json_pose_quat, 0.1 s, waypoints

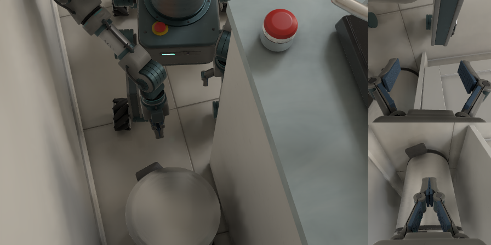R 383 -72 297, 37 7 -93, -17 99 0, 0. L 244 123 321, 0 0 -100, 0 100 0, 96. Base. Camera 988 -52 1910, -36 3 -93, 5 100 1
{"right": {"position": [0.383, -0.072, 0.297], "rotation": [0.191, -0.081, 0.978, 0.018], "gripper": 0.000}, "left": {"position": [0.244, 0.123, 0.321], "rotation": [0.002, 0.000, -1.000, 0.001], "gripper": 0.096}, "base": [0.000, 0.000, 0.000]}

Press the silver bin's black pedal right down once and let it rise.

{"right": {"position": [0.383, -0.073, 0.297], "rotation": [0.191, -0.081, 0.978, 0.019]}, "left": {"position": [0.244, 0.124, 0.321], "rotation": [0.000, 0.000, -1.000, 0.000]}, "base": [0.020, 0.021, 0.119]}
